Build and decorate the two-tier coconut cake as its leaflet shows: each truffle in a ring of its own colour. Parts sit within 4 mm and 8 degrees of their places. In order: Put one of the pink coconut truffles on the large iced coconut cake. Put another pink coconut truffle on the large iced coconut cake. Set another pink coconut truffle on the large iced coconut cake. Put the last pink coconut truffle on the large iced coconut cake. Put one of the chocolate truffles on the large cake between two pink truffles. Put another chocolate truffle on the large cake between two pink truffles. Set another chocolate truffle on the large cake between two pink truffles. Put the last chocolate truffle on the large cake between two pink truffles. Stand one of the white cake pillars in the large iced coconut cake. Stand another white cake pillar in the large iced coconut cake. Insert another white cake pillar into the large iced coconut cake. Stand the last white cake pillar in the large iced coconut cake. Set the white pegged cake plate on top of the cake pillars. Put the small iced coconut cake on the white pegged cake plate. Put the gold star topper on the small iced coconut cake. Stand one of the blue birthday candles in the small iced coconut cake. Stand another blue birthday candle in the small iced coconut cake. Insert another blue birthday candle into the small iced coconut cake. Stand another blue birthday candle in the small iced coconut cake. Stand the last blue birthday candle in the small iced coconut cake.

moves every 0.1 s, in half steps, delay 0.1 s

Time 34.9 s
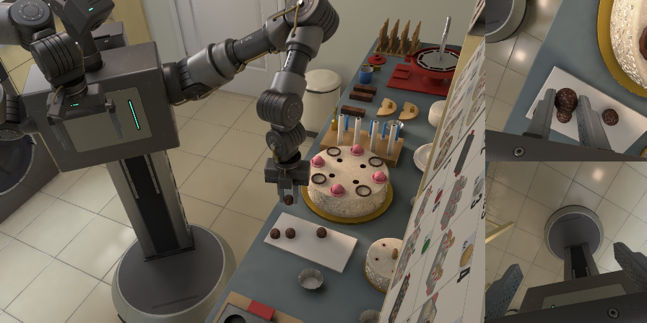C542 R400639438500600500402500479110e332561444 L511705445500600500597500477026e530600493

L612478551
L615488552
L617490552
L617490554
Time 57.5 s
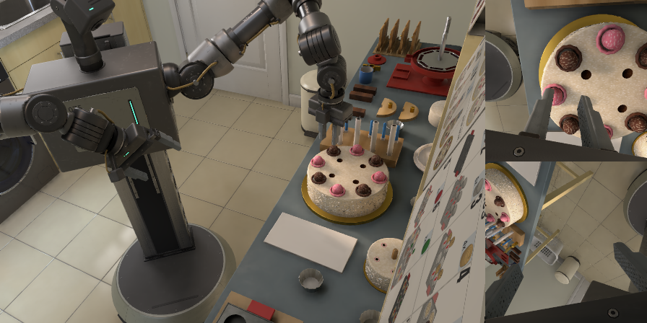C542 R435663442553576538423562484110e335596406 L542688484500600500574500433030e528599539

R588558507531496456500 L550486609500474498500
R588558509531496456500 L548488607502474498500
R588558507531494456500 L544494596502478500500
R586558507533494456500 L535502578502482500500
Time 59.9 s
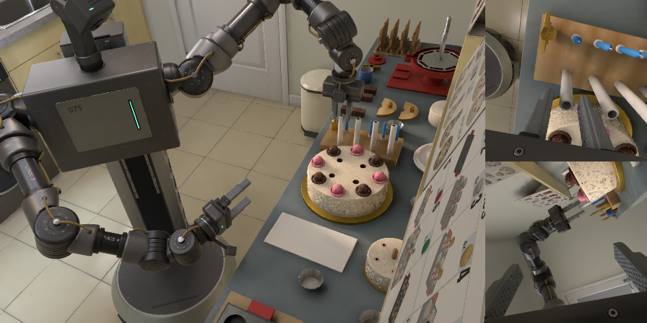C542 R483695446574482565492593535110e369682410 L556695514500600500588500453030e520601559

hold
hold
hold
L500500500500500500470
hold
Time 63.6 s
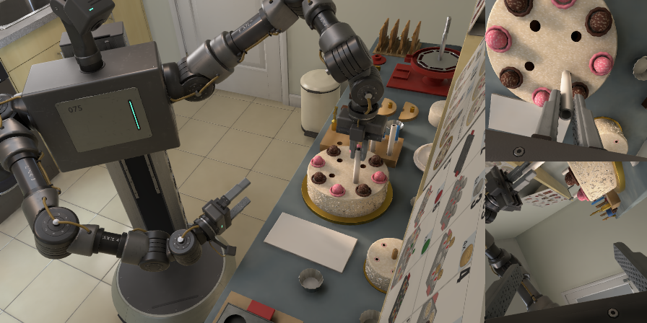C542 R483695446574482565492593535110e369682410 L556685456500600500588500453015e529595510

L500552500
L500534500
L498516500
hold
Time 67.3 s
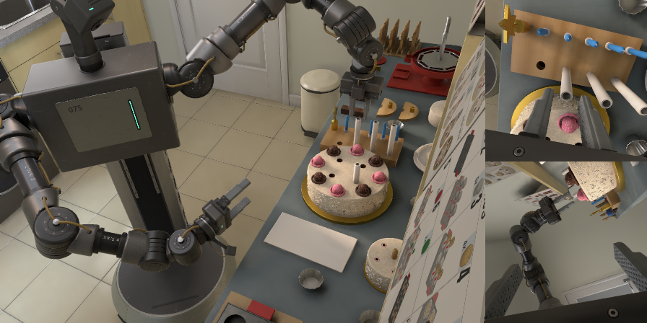C542 R483695446574482565492593535110e369682410 L567690508500600500588500452030e524598547

L500544500
L500530500
hold
L498504500
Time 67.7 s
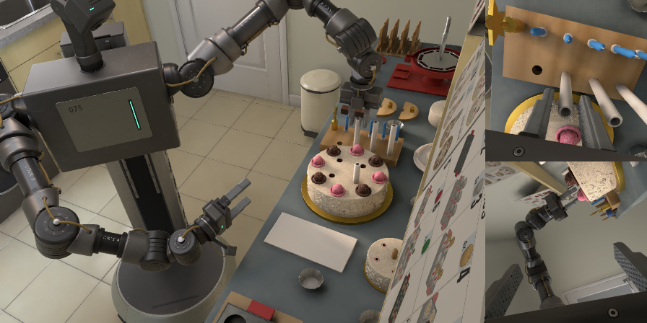C542 R483695446574482565492593535110e369682410 L568698508500600500588500453030e526602548

hold
L500500500500500500470
hold
hold
hold
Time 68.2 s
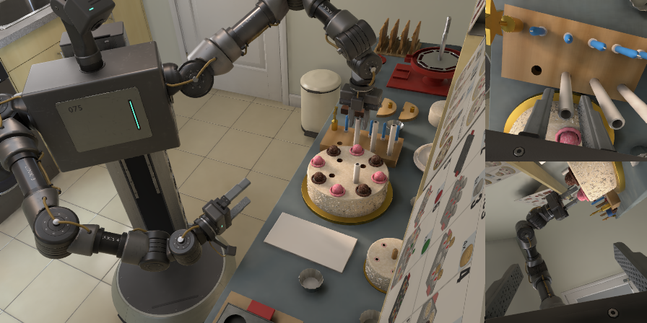C542 R483695446574482565492593535110e369682410 L567698508500600500588500453027e527603548

hold
hold
L498490502
L498476500
L498448500
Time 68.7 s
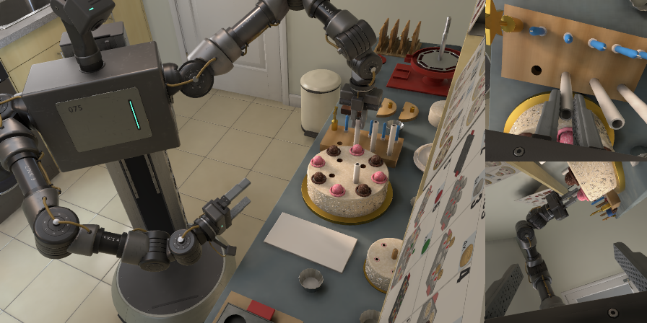C542 R483695446574482565492593535110e369682410 L567698508500600500588500453015e527602548

L498418498
L490396486
L477390464
L461410437
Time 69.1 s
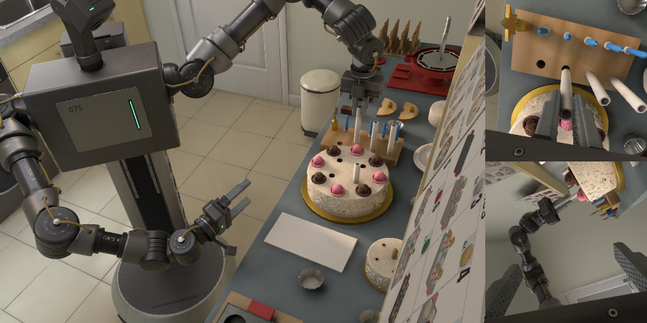C542 R483695446574482565492593535110e369682410 L567685507500600500588500453015e522595547

L447440413
L439472398e499478455
L436490391e508486449
L434500391e513492443
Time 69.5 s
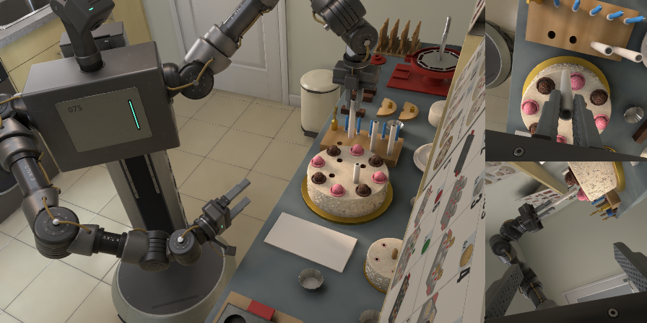C542 R483695446574482565492593535110e369682410 L558672492501600501588500453015e519587540

L432502388e516494438
L437508397e514498435
L447512411
L461520435
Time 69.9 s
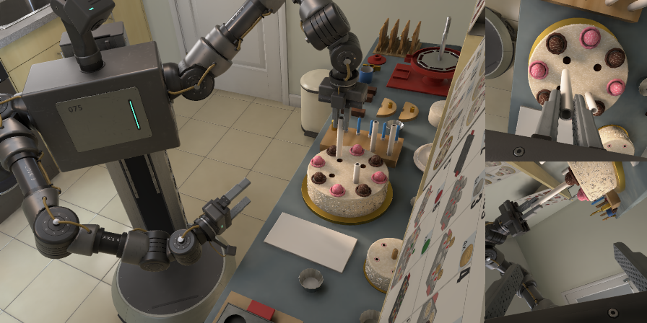C542 R483695446574482565492593535110e369682410 L546672472501600501588500453015e521586528

L481524467
L494522489
hold
hold
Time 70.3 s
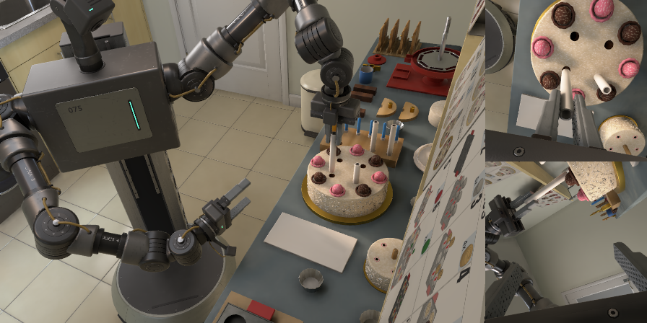C542 R483695446574482565492593535110e369682410 L541676464500600501588500453015e523587522

L498500500
hold
L498502500
L500514502
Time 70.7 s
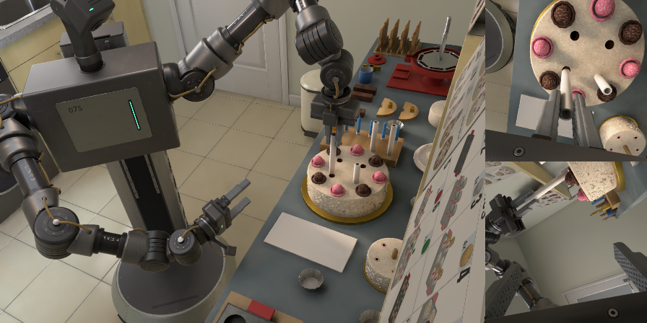C542 R483695446574482565492593535110e369682410 L541676464500600500588500453015e524587522

L500530502
L500554502
L500570500
L500578500
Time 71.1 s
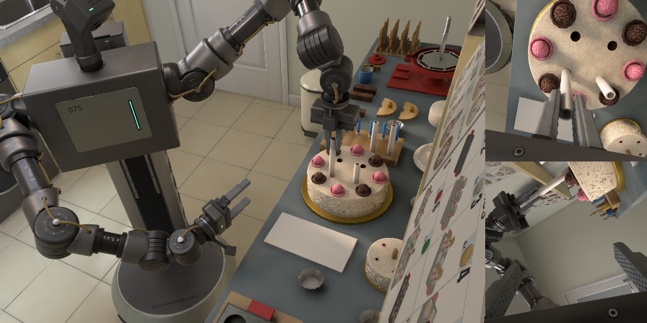C542 R483695446574482565492593535110e369682410 L541681464500600500588500453015e526590521

L500570500
L500552500
L498534500
L498516500
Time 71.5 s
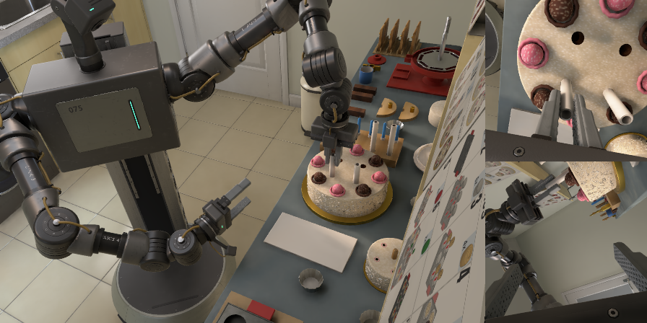C542 R483695446574482565492593535110e369682410 L541695464500600500588500453015e531598519

hold
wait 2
L500500500500500500515
hold
hold
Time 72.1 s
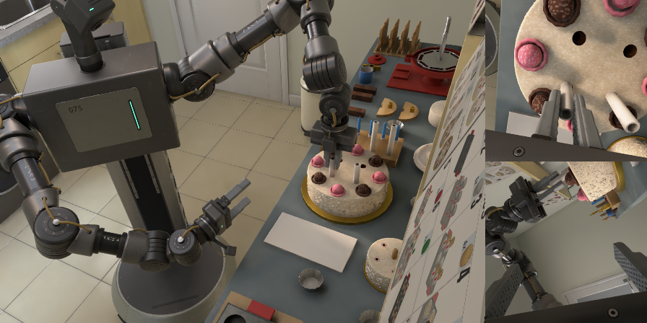C542 R483695446574482565492593535110e369682410 L541697464500600500588500453015e532600519

hold
L500496500
L500486500
L500468500
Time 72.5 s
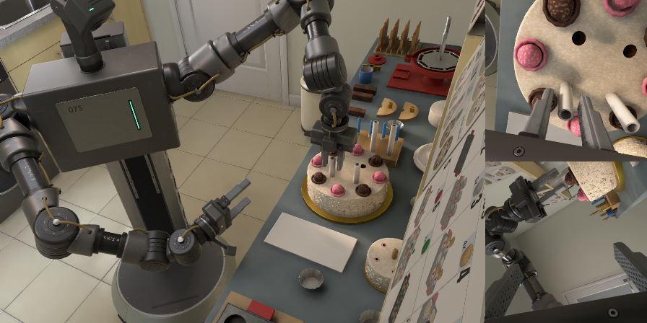C542 R483695446574482565492593535110e369682410 L541697464500600500588500453030e532600519

L502440502
L509422509
L533432535
L559458562
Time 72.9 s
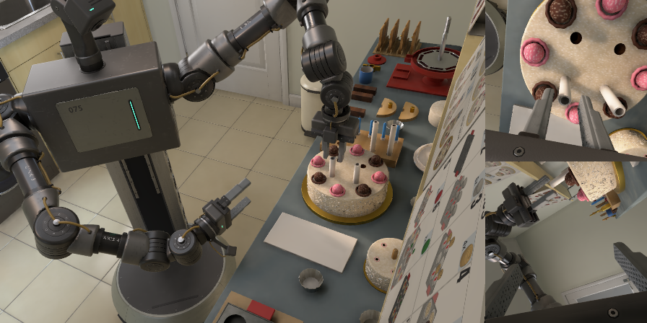C542 R483695446574482565492593535110e369682410 L542688464500600500588500453030e529594521

L579484581e488496551
L586500586e491500545
L586506586
L582506583
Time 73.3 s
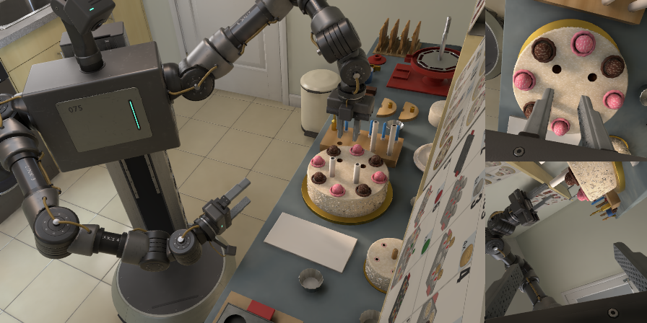C542 R483695446574482565492593535110e369682410 L555682478500600500588500453030e526592530

L582506583
L581508581
L570514571
L556518557
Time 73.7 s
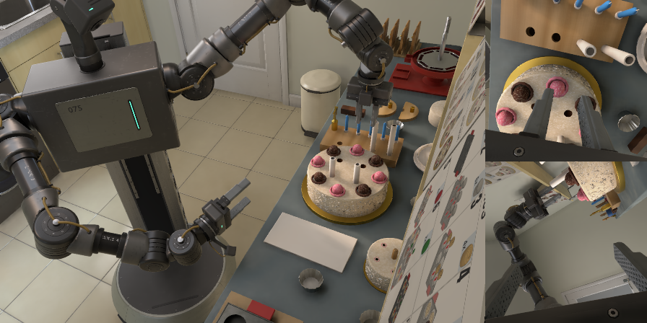C542 R483695446574482565492593535110e369682410 L570684493499600500588500453030e526594535

L537520536
L519518519
L507512507
hold
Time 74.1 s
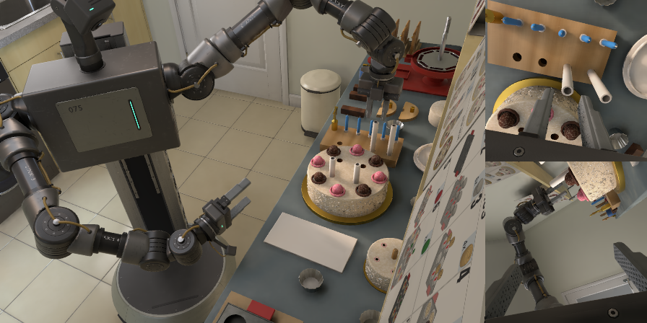C542 R483695446574482565492593535110e369682410 L578687501500600500588500453030e528597535

hold
hold
hold
L500510500
L500524500
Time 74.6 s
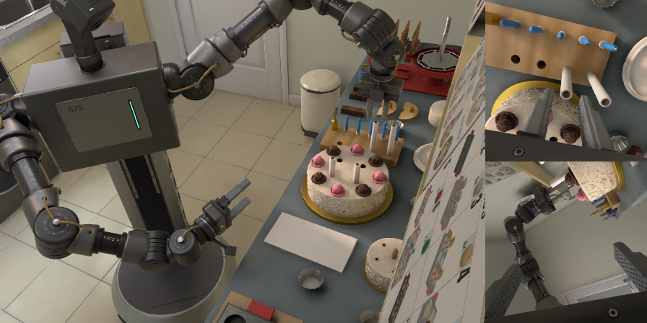C542 R483695446574482565492593535110e369682410 L579688502500600500588500453030e528598535

L500540500
L500548500
L500542500
L498530500
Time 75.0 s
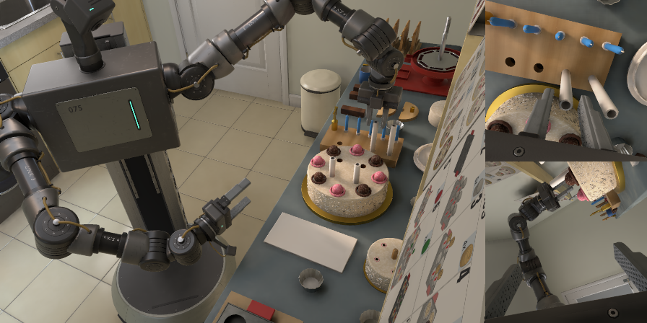C542 R483695446574482565492593535110e369682410 L579696502500600500588500453030e530602536

L498514500
hold
hold
L500498500500500500470
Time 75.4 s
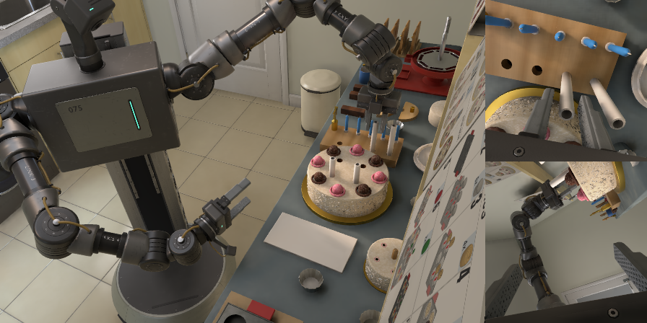C542 R483695446574482565492593535110e369682410 L579698502500600500588500453030e532604536

hold
hold
hold
L500498500
L500486500
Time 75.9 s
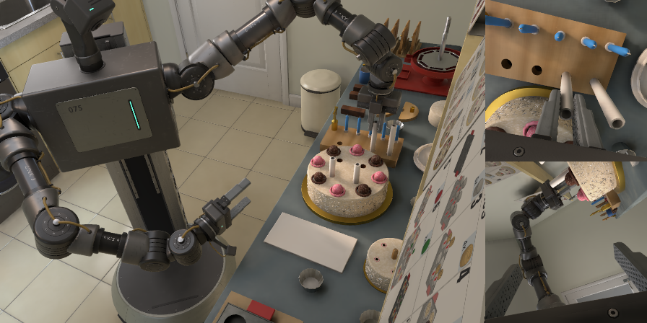C542 R483695446574482565492593535110e369682410 L579698502500600500588500453015e532604536

L500470500
L498440500
L495416495
L488402476
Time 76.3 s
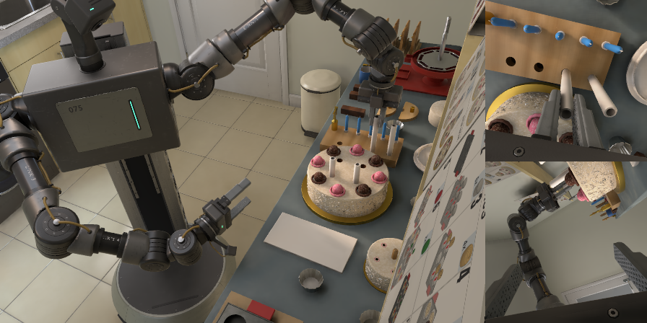C542 R483695446574482565492593535110e369682410 L579691502500600500588500453015e530601536

L475406452
L463426426
L455448410
L451470399
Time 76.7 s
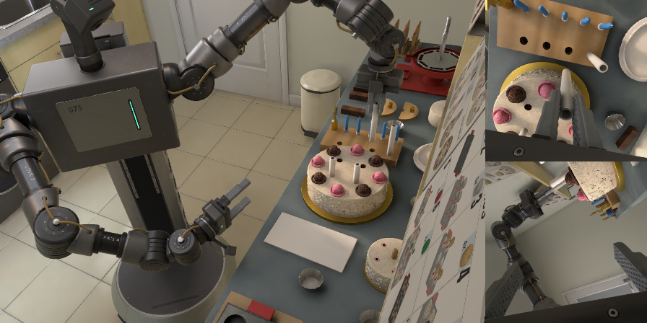C542 R483695446574482565492593535110e369682410 L574675492500600500588500453015e525591531

L452484402
L458500415e500492458
L468514432
L480522460
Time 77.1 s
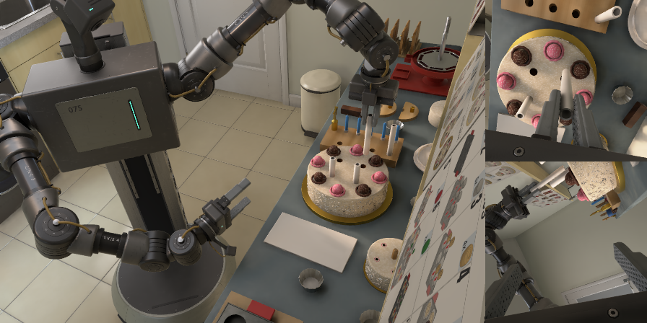C542 R483695446574482565492593535110e369682410 L566673474500600501588500453015e524588522

L493522483
L498514498
hold
hold
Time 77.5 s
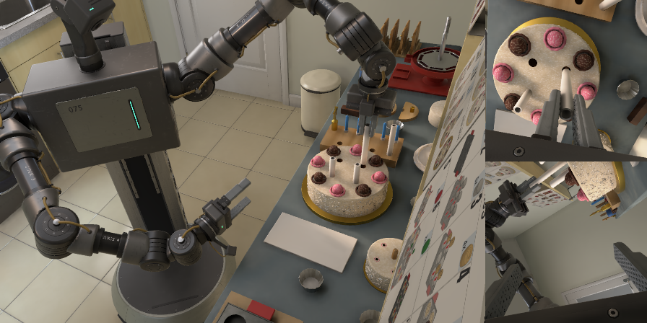C542 R483695446574482565492593535110e369682410 L564676471500600500588500453015e526590519

hold
hold
L500514500
L500530500
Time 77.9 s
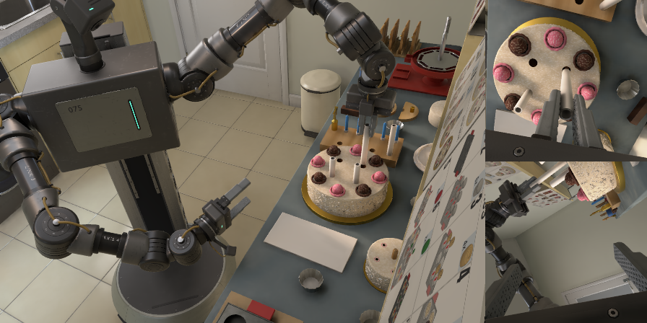C542 R483695446574482565492593535110e369682410 L564676471500600500588500453015e526590519

L500556502
L500570500
L500578500
L500570500
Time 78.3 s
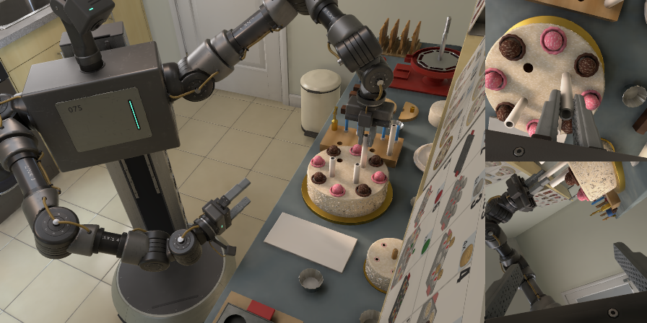C542 R483695446574482565492593535110e369682410 L564687471500600500588500453015e529595520

L500554502
L498534500
hold
L498504500
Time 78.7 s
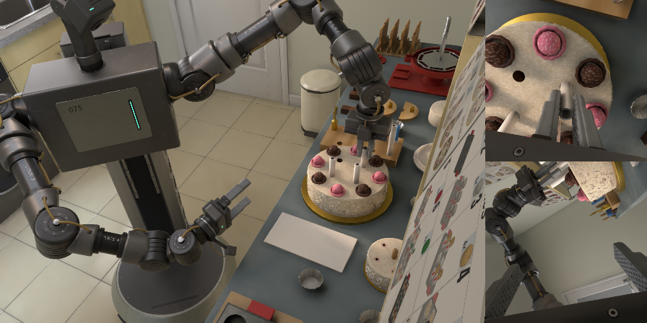C542 R483695446574482565492593535110e369682410 L564697471500600500588500453015e533601520

hold
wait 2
L500500500500500500515
hold
hold
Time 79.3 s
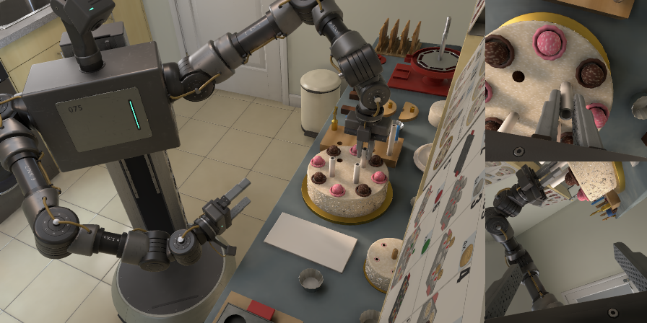C542 R483695446574482565492593535110e369682410 L564697471500600500588500453015e534602520

hold
hold
hold
L498492500
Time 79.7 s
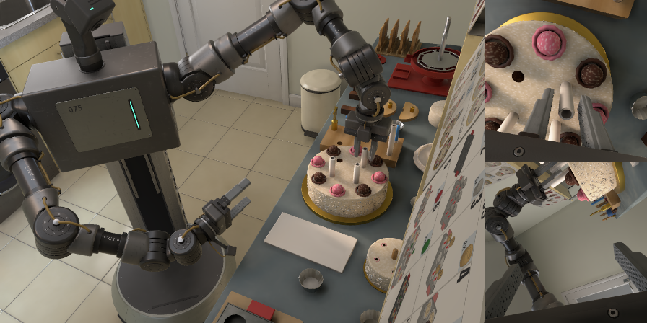C542 R483695446574482565492593535110e369682410 L564697471500600500588500453030e534602520

L498480500
L498458500
L500432500
L512426512
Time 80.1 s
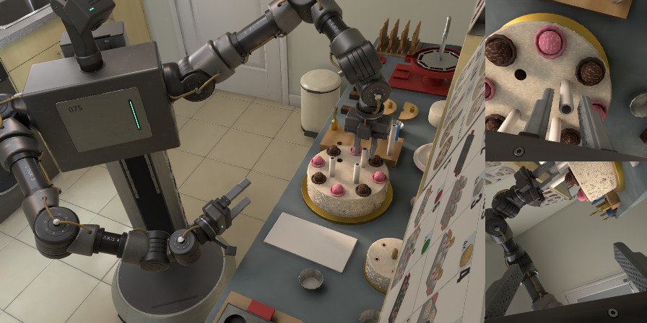C542 R483695446574482565492593535110e369682410 L564694471500600500588500453030e533600520

L535440534
L560468558
L576492572
L581506577
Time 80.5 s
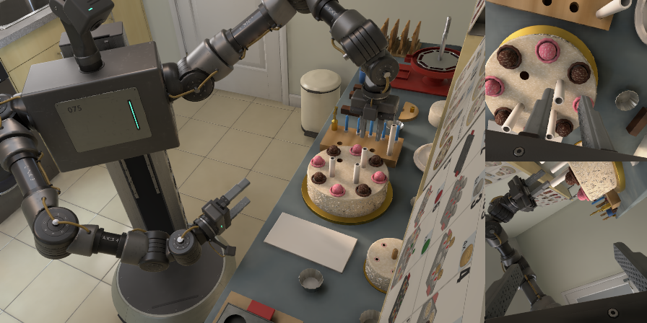C542 R482695446574482565492593535110e369682410 L569682476500600500588500453030e529595522

L580510575
L571512567
L558518555
L542522541
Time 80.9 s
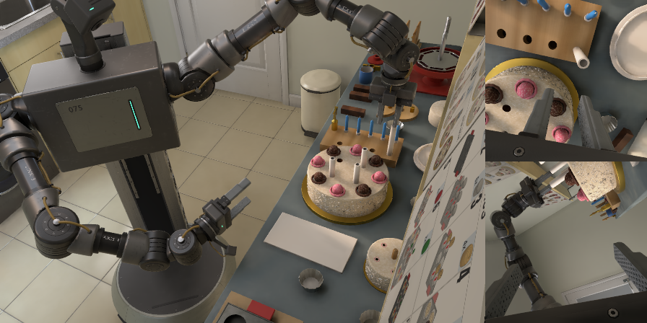C542 R483695446574482565492593535110e369682410 L584684490499600500588500453030e531598522

L527520524
L512516512
hold
hold
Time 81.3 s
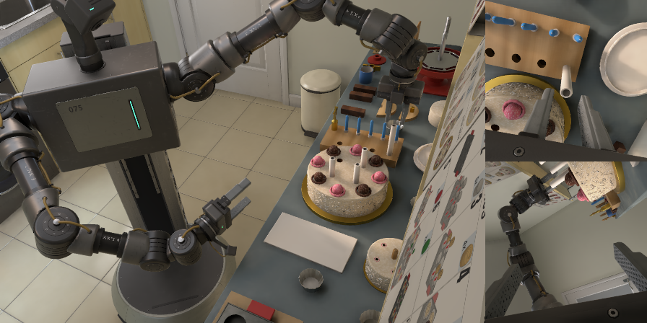C542 R483695446574482565492593535110e369682410 L590688496499600500588501453030e533601522

hold
hold
L498510498
L498522498
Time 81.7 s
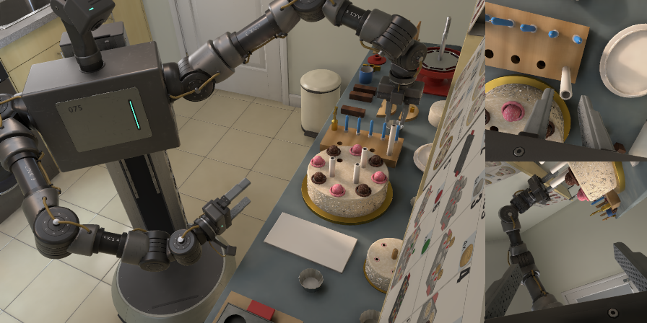C542 R483695446574482565492593535110e369682410 L591688496500600500588500453030e533602522

L498540500
L500550500
L500544500
L500530500
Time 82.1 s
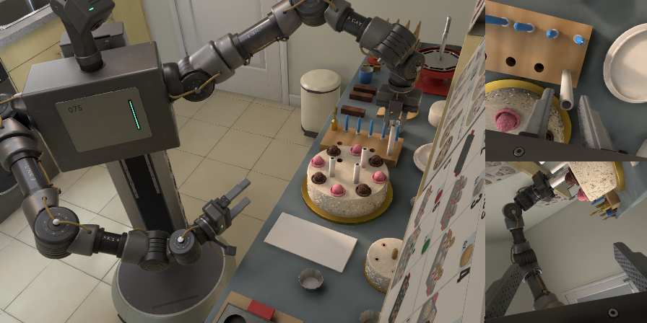C542 R483695446574482565492593535110e369682410 L590695496500600500588500453030e535605523

L500512500
hold
hold
L498500500500502500470
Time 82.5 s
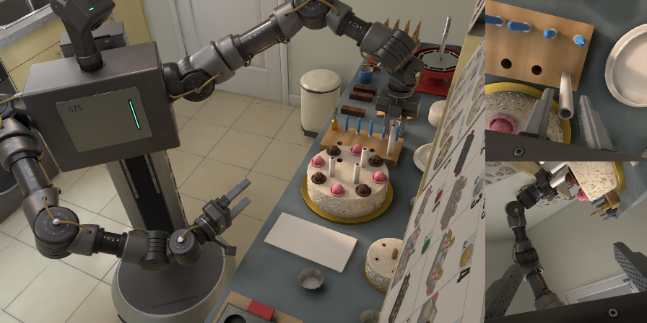C542 R483695446574482565492593535110e369682410 L590698496500600500588500453030e536608523

hold
hold
hold
hold
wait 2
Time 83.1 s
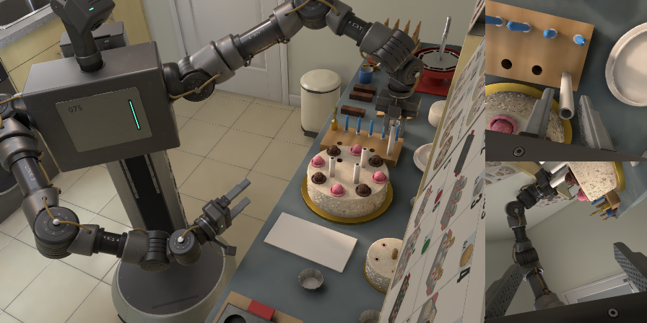C542 R483695446574482565492593535110e369682410 L590698495500600500588500452030e536608523

hold
hold
hold
L500496500
L500486500
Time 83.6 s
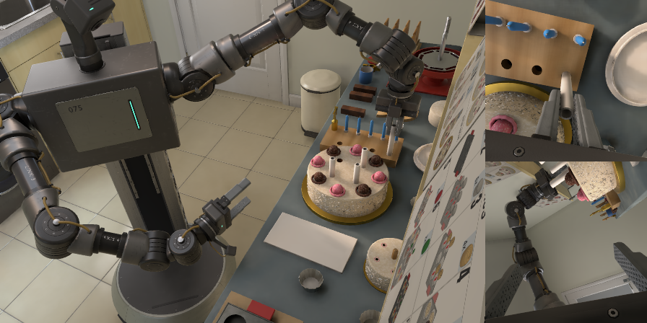C542 R483695446574482565492593535110e369682410 L590698495500600500588500452015e536608523

L500468500
L498438500
L490414497e471444490
L464406486
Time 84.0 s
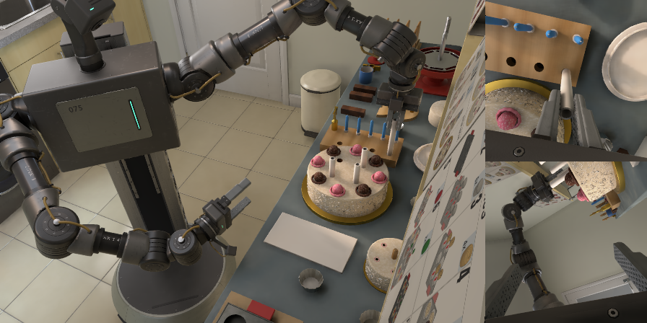C542 R483695446574482565492593535110e369682410 L591691495500600500588500452015e535605523

L435414476
L412424466
L406432463
L401442461
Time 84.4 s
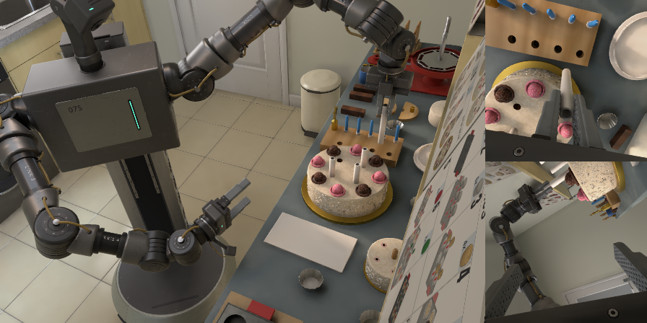C542 R483695446574482565492593535110e369682410 L579675491500600500588500452015e527592525

L397456458
L393484457
L395508458
L416528467e501506518
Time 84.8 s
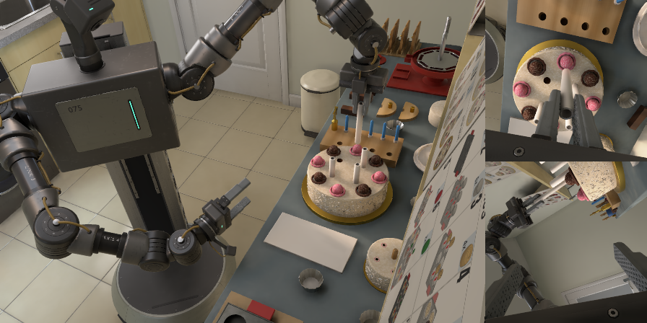C542 R483695446574482565492593535110e369682410 L559668483501600500588500452015e520585531

L439538476e508514511
L468538487e511516506
L485532494
L498516498
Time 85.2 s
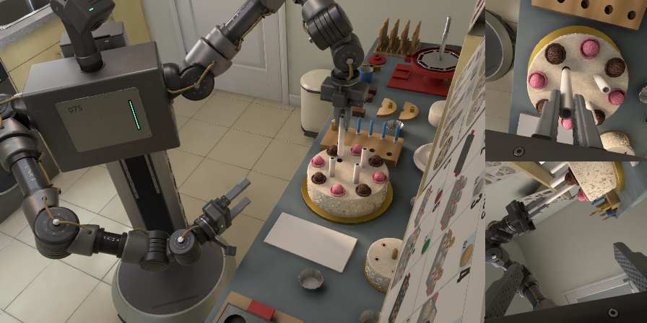C542 R483695446574482565492593535110e369682410 L549675479500600500588500452015e521587533

hold
hold
hold
L498514500
L498530500
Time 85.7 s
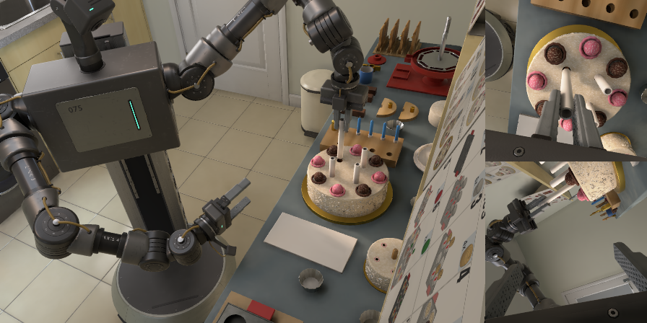C542 R483695446574482565492593535110e369682410 L549676479500600500588500452015e522588533

L500556500
L502570498
L500578500
L500570500498498498500
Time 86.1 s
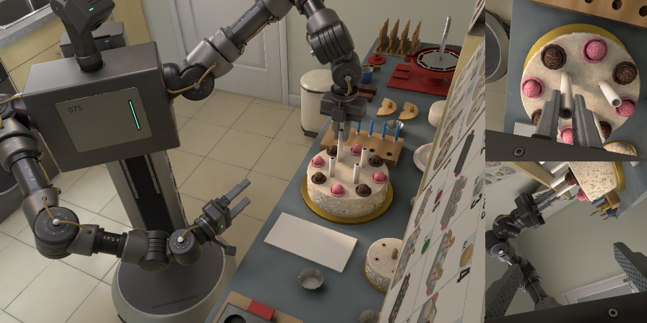C542 R483695446574482565492593535110e369682410 L549687479500600500588500452015e526594533

L498552500
L498534500
L498516500500500500500
hold
